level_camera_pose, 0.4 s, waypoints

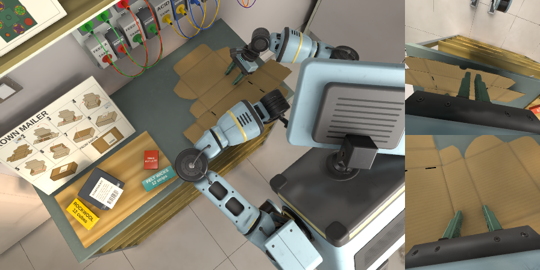R 74 1146 608, -49 81 -32, -54 0 84, 46. L 164 1044 373, -8 99 10, -75 1 -66, 11. Base. Camera 1165, -4 95 29, 100 4 0
R518787402451581468446500584046 L541761343492599510425501434011 B500500500

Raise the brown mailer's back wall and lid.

R519774408447578467447500585024 L535759350487596523416502446067
